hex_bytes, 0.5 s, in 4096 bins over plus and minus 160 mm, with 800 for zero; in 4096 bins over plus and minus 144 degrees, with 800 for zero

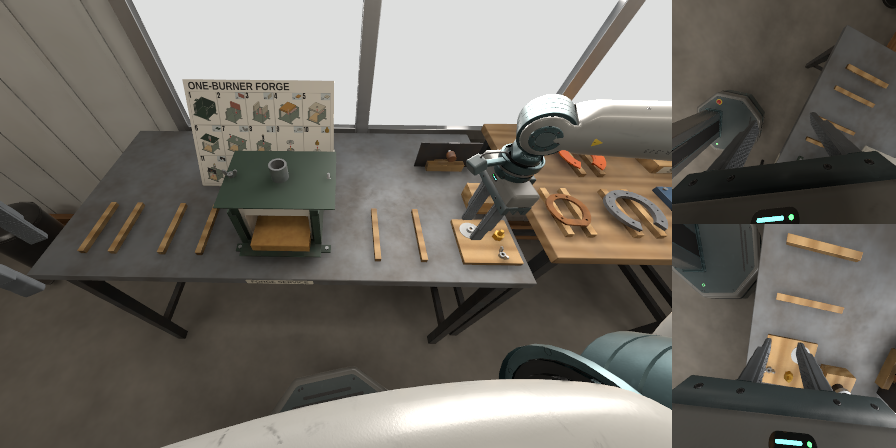R 318 490 363, -1 100 1, -4 -1 100, 46. L -473 360 200, 0 100 0, -52 0 85, 96. Base. Camera 1347, 0 80 60, 100 0 0

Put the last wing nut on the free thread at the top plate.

3B56D49BF8018017C3A347FB7FD7FD80080080040C800800800
